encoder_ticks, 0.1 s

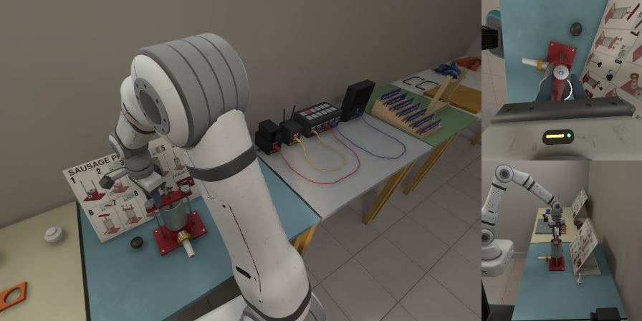R joints -21 20 112 0 48 -95, 501 165 223, -1 0 -100, 91 42 0, 35. Torso joints 537. Base. Camera -2 111 775, 66 -32 -67, -44 -90 0
1814,2279,3326,2049,2590,973,35,537,0,0,2048

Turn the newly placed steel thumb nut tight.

1778,2289,3310,2045,2597,1012,35,537,0,0,2048
